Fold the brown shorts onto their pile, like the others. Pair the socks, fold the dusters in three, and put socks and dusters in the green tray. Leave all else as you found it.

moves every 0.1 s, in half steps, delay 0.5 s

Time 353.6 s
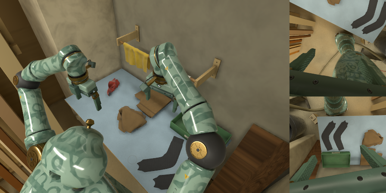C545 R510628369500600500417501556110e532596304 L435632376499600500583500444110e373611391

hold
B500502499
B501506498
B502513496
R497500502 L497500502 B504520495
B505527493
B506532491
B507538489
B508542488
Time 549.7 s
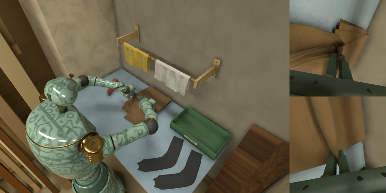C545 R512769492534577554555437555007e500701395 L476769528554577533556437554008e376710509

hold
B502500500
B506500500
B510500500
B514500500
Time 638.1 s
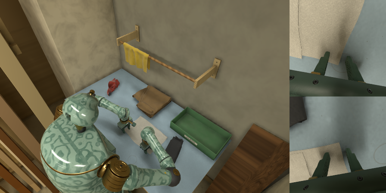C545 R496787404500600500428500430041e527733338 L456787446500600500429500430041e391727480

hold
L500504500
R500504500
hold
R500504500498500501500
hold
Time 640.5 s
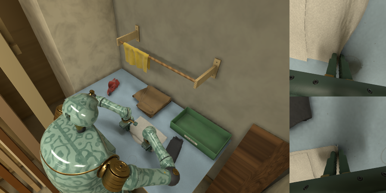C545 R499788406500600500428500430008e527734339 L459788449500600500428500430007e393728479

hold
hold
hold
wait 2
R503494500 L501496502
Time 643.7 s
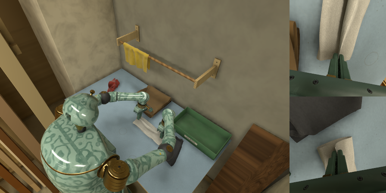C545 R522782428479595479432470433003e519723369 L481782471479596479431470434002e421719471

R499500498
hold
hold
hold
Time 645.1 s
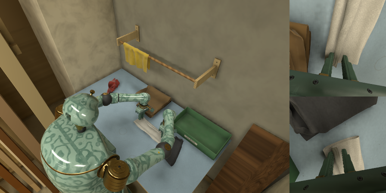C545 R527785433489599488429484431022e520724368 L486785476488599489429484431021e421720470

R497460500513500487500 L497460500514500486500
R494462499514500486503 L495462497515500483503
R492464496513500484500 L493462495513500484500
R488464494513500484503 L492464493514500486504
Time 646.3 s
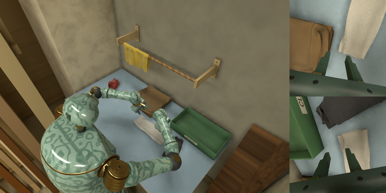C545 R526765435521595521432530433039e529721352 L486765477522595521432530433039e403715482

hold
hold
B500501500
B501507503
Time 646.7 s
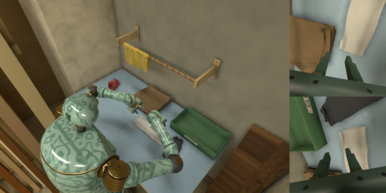C545 R522759433530591529435541436039e531720350 L482759474530591529435542436039e398714484

B501519509
B502533516
B503544522
B503551525
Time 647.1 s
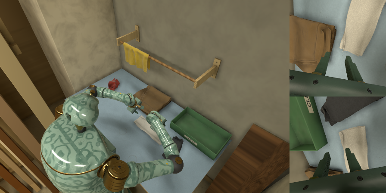C545 R522759433530591529435542437039e531721349 L482759474530591529435542436039e398714484

B503554526
B503554526
B502548523
B502539519
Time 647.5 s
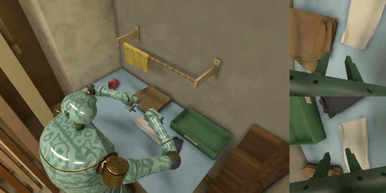C545 R516759441529591530436542435039e526721358 L475759481529591530437542435039e390714489

B502528514
L503498495 B501514507
hold
hold
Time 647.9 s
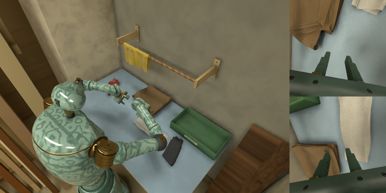C545 R491759469527591532442542430039e507721389 L447759505527591532443542430039e359714507

hold
hold
R499490508506502495500 L500490513506502495503
R501480514513502487503 L506480523513504487500
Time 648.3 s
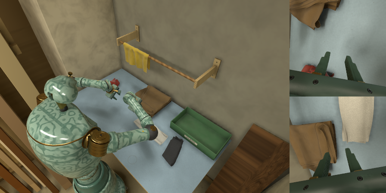C545 R480759479526591533445542428039e501720397 L435759514526591533445542428039e350714511

R503470523521504481500 L507470535521504481500
R501464530525506477500 L508464545525506477500
R501460533527506476500 L509462549527506476500
R502460532527506473500 L510462548527506476500
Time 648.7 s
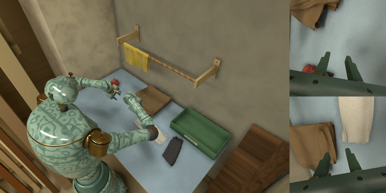C545 R481759479526591533445542428039e501721397 L435759514526591534445543428039e350714511

R505460529527506473500 L511462545528506475500
R505462529528506475503 L511460542528508475503
R505462529528506475500 L508462539528508475500
R504464527528506475500 L508464539528506475500
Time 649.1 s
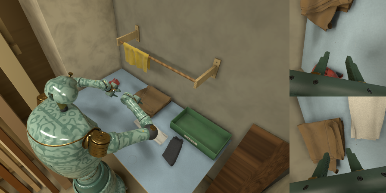C545 R481754483537582544448558437042e501721399 L437754521537582544449558436042e345714512

R504464527527506473500 L510464538528506475500
R506466526526506474500 L509466534528506475500
R506466526526504474500 L509468531528504475500
R507468525527502473503 L508468529527502473503
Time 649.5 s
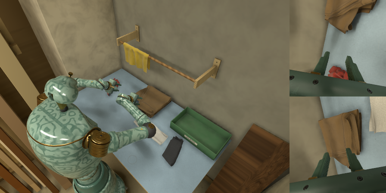C545 R482745490553563557458578453045e498721402 L439745531553563557458577452044e339716511

R506470526527500473500e494490515 L508468529527502473500
R504470525526500472500e494488515 L507468528527500473500
R506470523526500472500e492490516 L504470525527500473500
R506472523526500474500 L505472522527500473500
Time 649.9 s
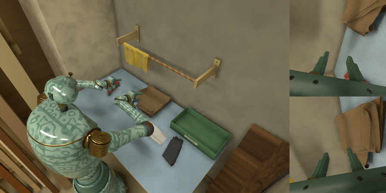C545 R483738496565540565472592472045e495722406 L441738539565540565472592472045e333718510

R506474523526498474500 L505472522526500472500
R505472522526498472500 L506472521528500470500
R506472521526500472500 L505472519529500472500
R506474521524500473503 L505472516527500473503
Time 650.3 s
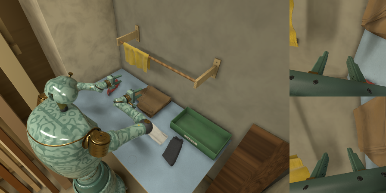C545 R485732502571513569491599491048e493721409 L443732545571513569490599491048e331723508

R506474521524500473500 L507472518527500473500
R507474518524500473500 L508472517527500473500
R509474518526500472500e474496526 L508470517527502473500
R509474518526498472500 L510472515527502473500
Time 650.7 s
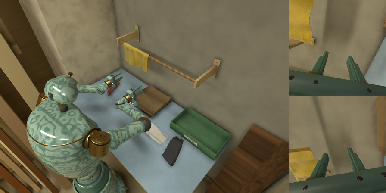C545 R486726507571485569511599511048e491720413 L444726550570486569511599510048e333730505

R509472518526498474500 L510472515529500472500
R508474517524500476500 L510474515527500473500
R507480512519500479500 L509476511521500478500
R505486509513500484500 L506484508513500484500
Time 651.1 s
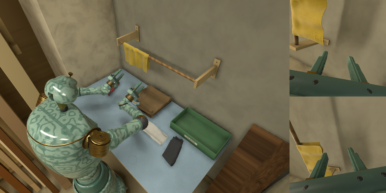C545 R488720512566459563530591529051e486720417 L446721555565459564529591528051e340735502

R502492503507500492500 L502490503507500492500
L500496500503500498500
hold
hold
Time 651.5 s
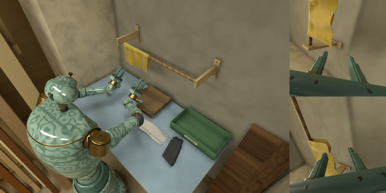C545 R490715516555435553546576545051e479721423 L448715559554435553546576545051e352736501

hold
hold
R501490502502500499500 L506494501
R505480506503500498496 L514486502502500499497
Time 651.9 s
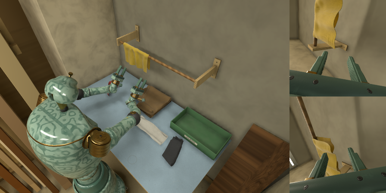C545 R490713517550428549551570550051e474722425 L449713560550428549551570550051e359735500

R507472509 L522478503503500498500
R507468509502500499495 L524474501503500498497
R506462508502500496500 L518470501503500498500
R504460505 L511468501
R501462502502500499500 L506466501
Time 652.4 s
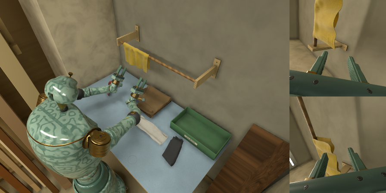C545 R491711518549427548552569551051e474721426 L450712560549428548552569551049e361734500

R500462500 L502464499
R500462500 L500462497
R500460500e516470500 L500462500
R499468498 L500466500
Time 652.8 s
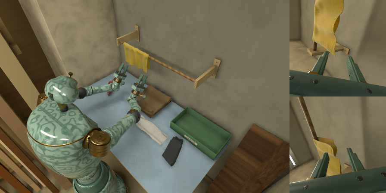C545 R492704520548426547553567552046e475717427 L454706561548426547553567552046e366731500

R500476497 L499476498
L499486498
R499494498
hold
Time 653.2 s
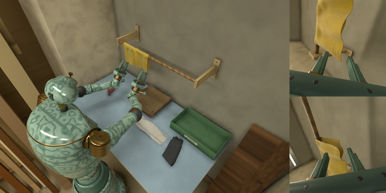C545 R493697520548426547553567552046e477714427 L454699561548426547553567552046e364729501

hold
hold
hold
L500498497
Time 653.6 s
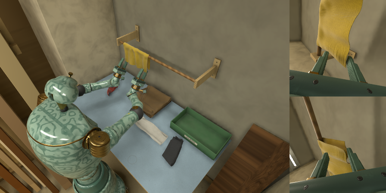C545 R493693520548426547553567552046e480710427 L454695561548426547553567552046e363728503

hold
L500500497
hold
hold
L499498498
R499498498500500500487 L499498498499500498487
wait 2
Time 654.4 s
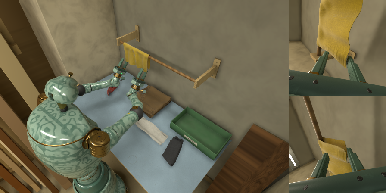C545 R492693520548426547553567552046e480710427 L455695561548426547553567552046e363728503

hold
R500500500500500500488 L499498498502500499487
hold
hold
hold
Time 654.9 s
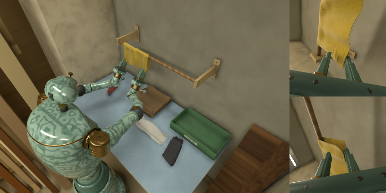C545 R492693520548426547553567552033e480710427 L455695561548426547553567552033e364728503

R499498498500500500488 L500498500501500502489
hold
hold
hold
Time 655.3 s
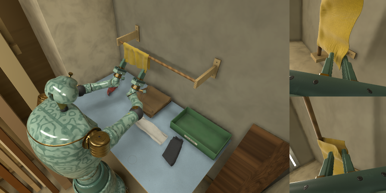C545 R493693520548426547553567552021e479710427 L455695561547425547554567552020e364728502

hold
hold
R500498497500500500495 L499500498500500500491
hold
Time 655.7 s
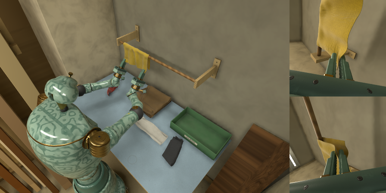C545 R493693520548426547553567552008e479710427 L455695561548426546553567552009e364728503

R499498498
L499498498
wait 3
Re497492505
Re495476509
Re491466515
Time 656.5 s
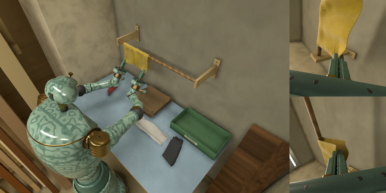C545 R493693520548426547553567552002e480710427 L455695561548426546553567552002e364728503

Re490464516
R500496500e485464517
Re482464517
R499496498501500502500e481466515 L499498498498500501500
R493498491497500505500 L491498492494500505500
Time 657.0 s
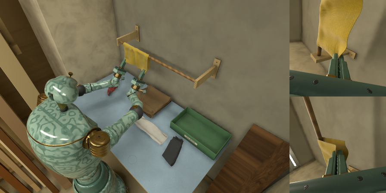C545 R492693520548426547553567552002e479707427 L455695561548426546553567552002e364727503

R486498483490500510500 L482496487489500509500
R479496473485500517500 L470494478484500515500e427506515
R472494468482500522500 L463494473481498521500e416504513
R468494467480502523500 L461494470479500522500
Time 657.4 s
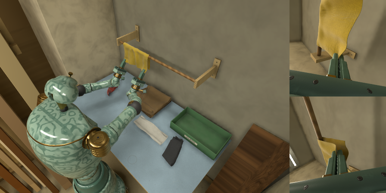C545 R493693520548426547553567552002e476700431 L455695561548426546553567552002e364727502

R471498467479502522500 L463494470479500522500
R473498470477500523500 L469494471477500523500
R475498472479500525500 L472494474477500523500
R476498473479500525500 L471496477477500523500
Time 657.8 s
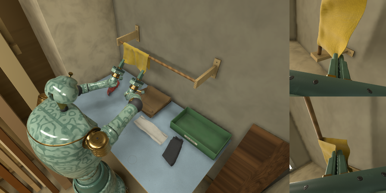C545 R490693517553433552548574547002e480693429 L451695558553433552548574547002e354729504

R477498475479500522500 L473496478477500523500
R478498476479500522500 L475498479476500524500
R480500475477500523500 L475498479476500524500e466450515
R478500476479500525500 L474500480476500524500e470448514
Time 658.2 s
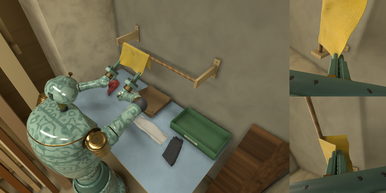C545 R484693510563452561535588533002e487686423 L444694552562452562535588534002e338729506

R478500476479500525500 L475500482476500524500
R480502478477500523500 L477502480476500524500
R481504477477500523500e503492495 L480502478476500524500
R483504475479500525500e501478494 L480504478477500523500
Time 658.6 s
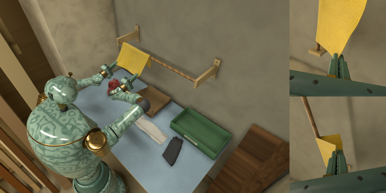C545 R479693504569474567519596518002e491684420 L438693547569473567519596518002e329722508

R482504474479502525500e498478497 L480506475477500523500
R480508475477502523500 L480508472476500524500
R480508475477500523500 L480508472476500524500
R484510474479500525500 L483508472475500523500
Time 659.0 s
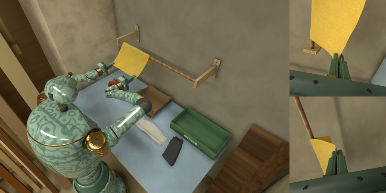C545 R475693499571498570502600501002e493683417 L433693543572497570502600502002e323712510

R484510474479500525500 L483510472475500523500
R484510474477500523500 L482510471476500524500
R483510472476500524500 L479510471477500523500
R485510471477500523500 L478510469477500523500
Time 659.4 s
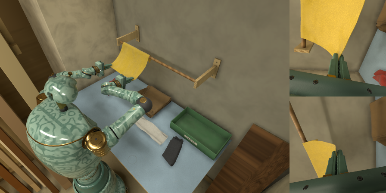C545 R471694494570521568485598485002e493679416 L428695538570521568485598486002e321704511

R485510471479500525500 L477512467476500524500
R485510468477498523500 L477512465476496524500
R488510466476496522500 L482512461476494522500
R496514460476494522500 L488514453476494522500
